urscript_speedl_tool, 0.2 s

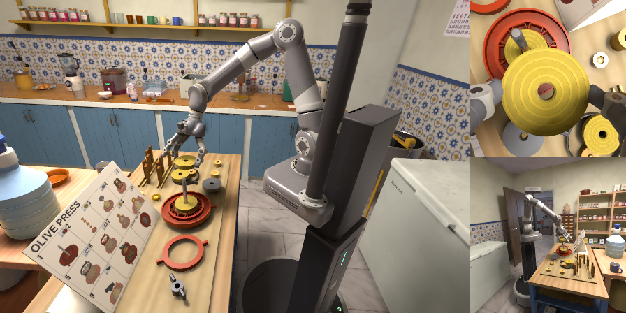R -192 518 880, -21 91 -36, -88 -1 48, 85, tips 0 -57 176, 30 95 176, 0 51 178, -30 95 176. Base. Camera 758, 1 49 87, 100 -3 0

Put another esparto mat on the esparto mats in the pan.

speedl(in_tool([0.177, -0.112, 0.076, 0.10, 0.01, -0.12]), a=5)
rq_move(138)
set_thumb([0.000, 0.000, 0.000])
set_index([0.000, 0.000, 0.000])
set_middle([0.000, 0.000, 0.000])
set_ring([0.000, 0.000, 0.000])
set_base([0.000, 0.000, 0.00])
